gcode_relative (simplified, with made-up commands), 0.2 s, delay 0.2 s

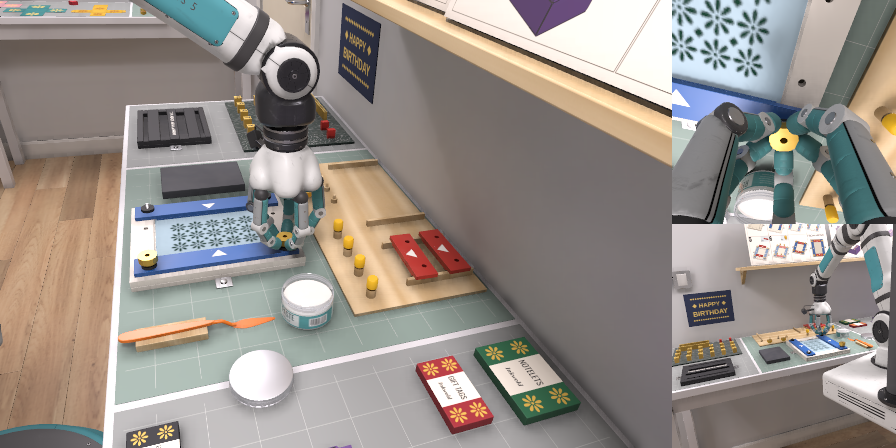R 540 -141 40, 0 0 -100, 55 -84 0, 20, tips 0 -18 146, 17 -5 145, 11 15 145, -11 14 145, -17 -6 146. Base. Camera 230 -668 462, 51 66 -55, 81 -58 6

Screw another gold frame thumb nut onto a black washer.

G91 G1 X0.7 Y0.3 Z-0.1 A0.0 B0.1 C-22.7 S4.9
